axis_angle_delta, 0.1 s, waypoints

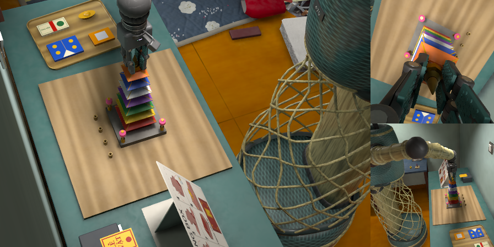R 667 -72 317, 1 1 -100, 95 31 1, 23. Camera 821 884 1478, -18 -52 -83, -97 22 7

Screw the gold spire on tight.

position: 0.0 -0.1 -0.3; rotation: 0.01 0.03 -1.00 8.2; gripper: 1.9
